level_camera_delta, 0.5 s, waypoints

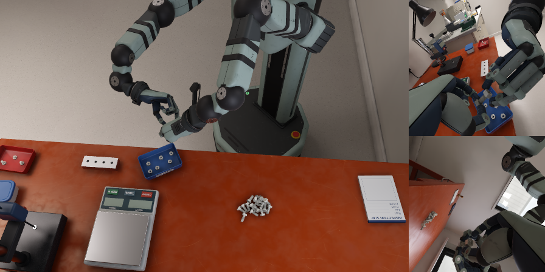R -152 824 549, 34 35 -87, 94 -21 28, 12, tips 12 22 104, 13 57 105, 5 37 62, -9 34 56. L -146 844 523, -13 93 34, 92 -2 39, 3, tips 15 -27 90, 15 -48 91, 5 -38 53, -9 -36 47. Camera 1006, -5 86 51, 100 6 0

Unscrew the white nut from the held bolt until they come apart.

R499501499500499502492t500505500i500494500m500500500r500500500 L500500500500500500497t501492497i501506497m500500500r500501500
